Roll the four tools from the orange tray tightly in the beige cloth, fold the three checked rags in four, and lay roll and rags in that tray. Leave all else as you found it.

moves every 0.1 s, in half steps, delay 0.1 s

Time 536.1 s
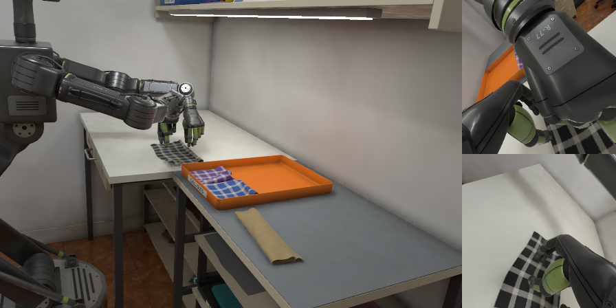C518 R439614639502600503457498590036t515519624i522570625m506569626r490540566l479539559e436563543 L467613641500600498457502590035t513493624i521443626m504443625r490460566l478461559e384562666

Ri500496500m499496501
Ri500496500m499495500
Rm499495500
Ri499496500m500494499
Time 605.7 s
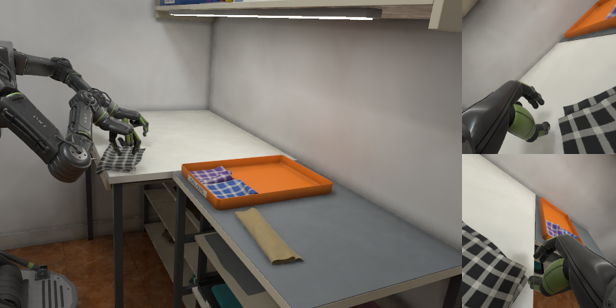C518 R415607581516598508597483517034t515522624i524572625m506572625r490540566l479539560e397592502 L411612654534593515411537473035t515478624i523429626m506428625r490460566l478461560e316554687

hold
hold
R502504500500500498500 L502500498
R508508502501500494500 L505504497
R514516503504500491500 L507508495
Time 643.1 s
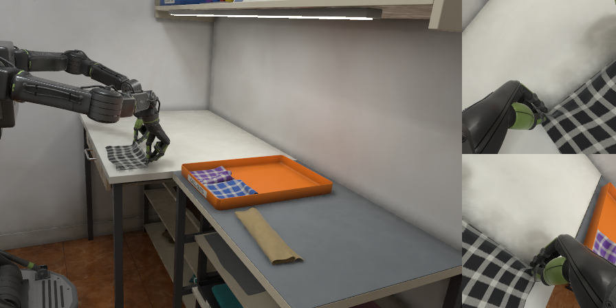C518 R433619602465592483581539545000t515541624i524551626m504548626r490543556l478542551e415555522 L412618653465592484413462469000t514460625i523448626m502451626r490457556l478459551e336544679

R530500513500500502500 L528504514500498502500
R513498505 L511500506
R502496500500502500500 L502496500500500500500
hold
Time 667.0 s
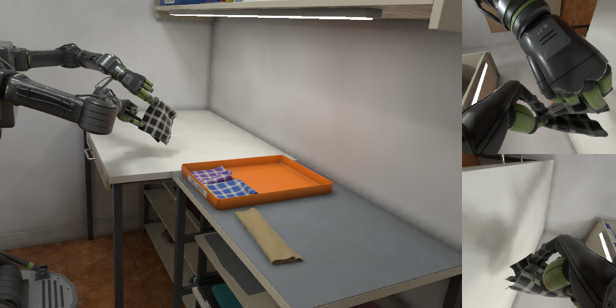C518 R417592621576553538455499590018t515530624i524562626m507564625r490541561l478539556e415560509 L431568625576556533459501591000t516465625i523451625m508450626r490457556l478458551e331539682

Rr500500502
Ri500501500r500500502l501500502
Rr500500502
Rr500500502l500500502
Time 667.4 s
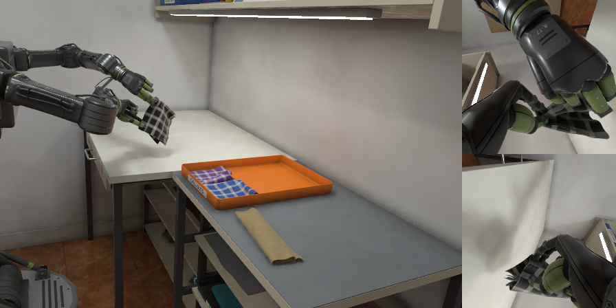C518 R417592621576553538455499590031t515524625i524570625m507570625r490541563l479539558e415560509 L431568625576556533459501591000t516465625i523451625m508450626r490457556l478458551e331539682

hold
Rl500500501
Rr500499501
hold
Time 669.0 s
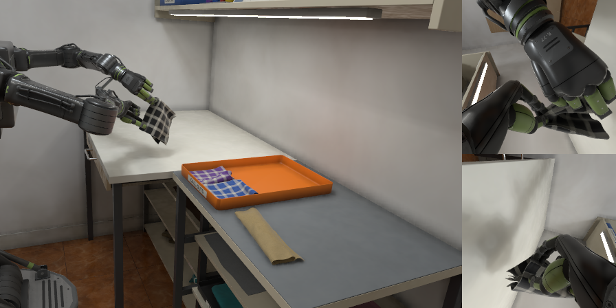C518 R419593622576553538455499590031t515524625i524569625m507570625r490540566l478539560e415560509 L431568625576556533459501591000t516465625i523451625m508450626r490457556l478458551e331539682

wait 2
Rt500492500i500508500m500508500
hold
Rm500506500
hold
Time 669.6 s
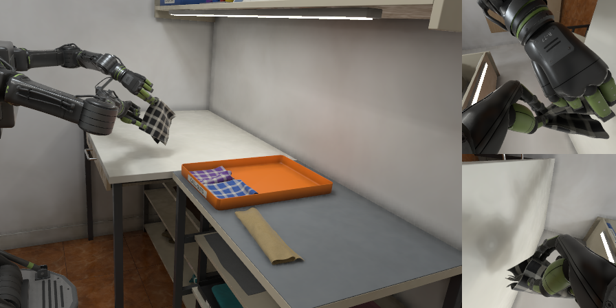C518 R419593622576553538455499590045t515517625i524577625m507577625r490540566l478539560e415561509 L431568625576556533459501591000t516465625i523451625m508450626r490457556l478458551e331539682

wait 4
R500498498
hold
R502500500
R503502503
R505504503
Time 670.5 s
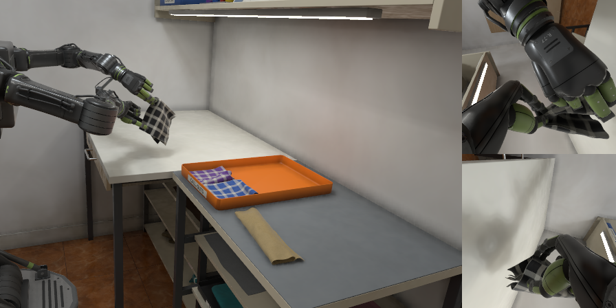C518 R420593622576553538455499590046t515516625i524577625m507577625r490540566l478539560e415560509 L431568625576556533459501591000t516465625i523451625m508450626r490457556l478458551e331539682

R506504501
R504502501
R504500501
hold
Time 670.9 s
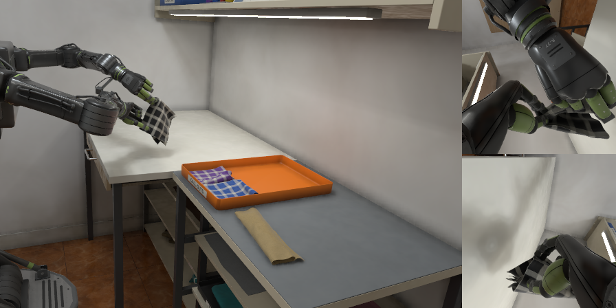C518 R421594623576553538455499590046t515516625i524577625m507577625r490540566l478539560e415561510 L431568625576556533459501591000t516465625i523451625m508450626r490457556l478458551e331539682

hold
hold
hold
hold
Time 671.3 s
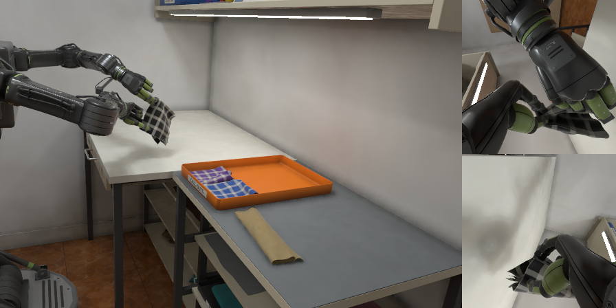C518 R422594623576553538455499590046t515516625i524577625m507577625r490540566l478539560e415561510 L431568625576556533459501591000t516465625i523451625m508450626r490457556l478458551e331539682

hold
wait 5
Rt500506500i500495500m500495500
R500496500
R500494500t500506500i500495500m500495500
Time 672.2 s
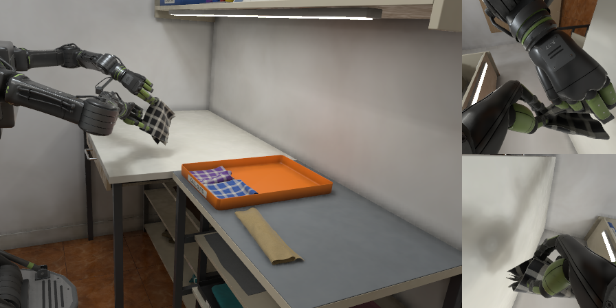C518 R422594623576553538455499590044t515517625i524576625m507576626r490540566l478539560e415561510 L431568625576556533459501591000t516465625i523451625m508450626r490457556l478458551e331539682

R500494500t500505500i500495500m500494500
R500494500t500505500i500495500m500495500
Rt500505500i500495500m500494500
R500496500t500505500i500495500m500494500
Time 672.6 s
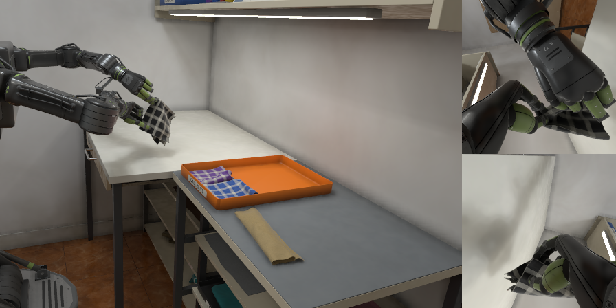C518 R422594624576553538455499590030t515524625i524569625m507569626r490540566l478539560e415560510 L431568625576556533459501591000t516465625i523451625m508450626r490457556l478458551e331539682

Rt500505500i500495500m500494500
Rt500505500i500495500m500494500
Rt500505500i500495500m500494500
Rt500505500i500495500m500494500
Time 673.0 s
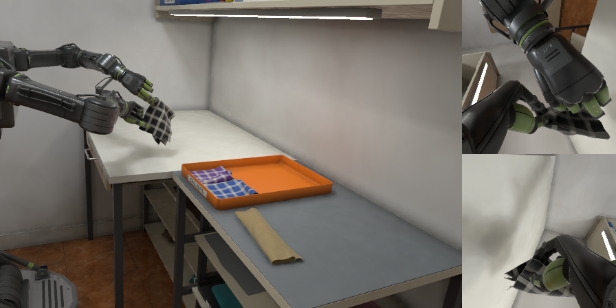C518 R422593624576553538455499590018t515530625i524563625m507562626r490540566l478539560e415560510 L431568625576556533459501591000t516465625i523451625m508450626r490457556l478458551e331539682

Rt500506500i500495500m500494500
R498498498t500506500i500495500m500494500
Rt500506500i500495500m500494500
Rt500506500i500495500m500494500
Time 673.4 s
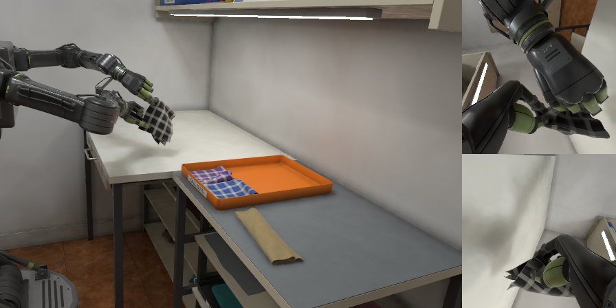C518 R422593624576553538455499590004t515537625i524557626m507554626r490540566l478539560e415560510 L431568625576556533459501591000t516465625i523451625m508450626r490457556l478458551e331539682

Rt500508499i499494500m500493499
Ri499493499
Rt500505498i499492498m499495498
Rt500511497i499494498m498493497
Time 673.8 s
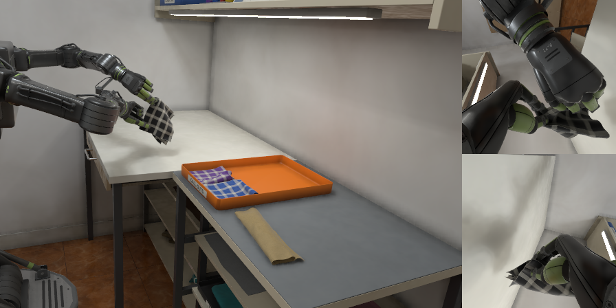C518 R422593624576553538455499589002t515536626i524554627m508552628r490540566l478539560e415560510 L431568625576556533459501591000t516465625i523451625m508450626r490457556l478458551e331539682

Rt501519494i497492497m498489495r500500498l501500498
Rt502527490i496489495m498486492r500500497
Rt503528489m498486492l501500497
Rr500500497
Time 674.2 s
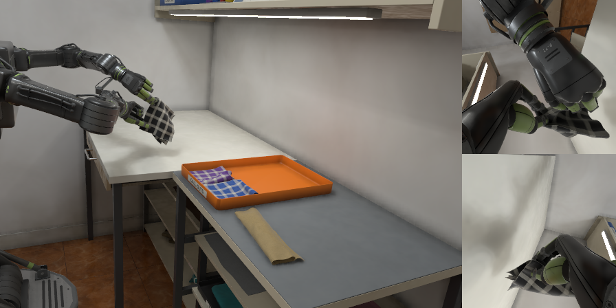C518 R422594624576553538455499590000t515536626i524552626m508552628r490540564l479539558e415560510 L431568625576556533459501591000t516465625i523451625m508450626r490457556l478458551e331539682

Rr500500497l501500497
hold
Rr500500497l500500498
Rl500500498
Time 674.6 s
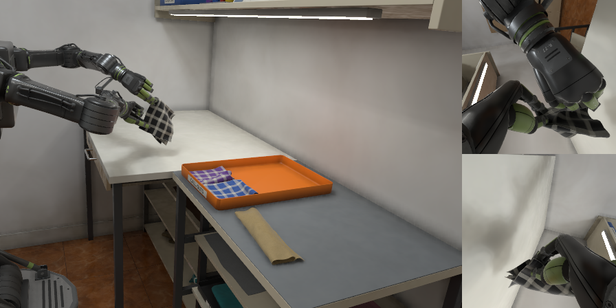C518 R422593624576553538455499590000t515537626i524553626m509552628r490540561l479539555e415560510 L431568625576556533459501591000t516465625i523451625m508450626r490457556l478458551e331539682

Rr500501497l500500498
Rl500501498
hold
Rr499501499l500501499
Rr499501499l500501499
hold
Rr500501499l500501499
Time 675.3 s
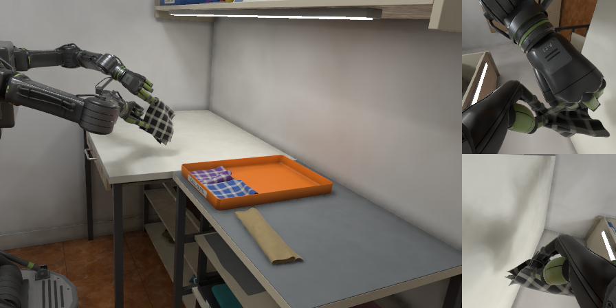C518 R422594624576553538455499590000t515537626i524553626m509552628r490542556l478541551e415560510 L431568625576556533459501591000t516465625i523451625m508450626r490457556l478458551e331539682

Rr500501499
hold
Rr500501499
R495496497497500503500 L498498498499500504500
R493494494496500507500 L500500498496500507500
R489490494493500515500 L500500498493500515500
R486486491489502524500 L500502500491500525500
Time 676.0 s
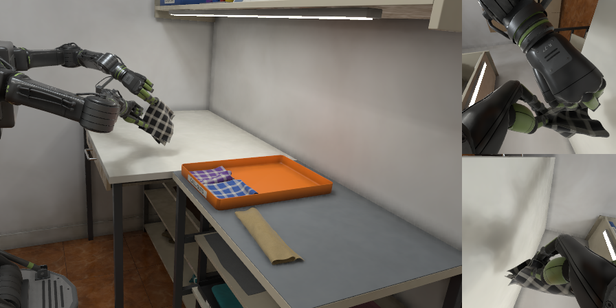C518 R421593623574555538455499589000t515537626i524553626m509552628r490543556l478542551e415559510 L431569625574559533459501591000t516465625i523451625m508450626r490457556l478458551e331538682

R482484490487502530500 L502500500488500528500
R480484488487500532500 L504502499485500530500
R480484488485500532500e505450503 L502504498485500532500
R480484488485502532500e504450509 L502502498485500533500
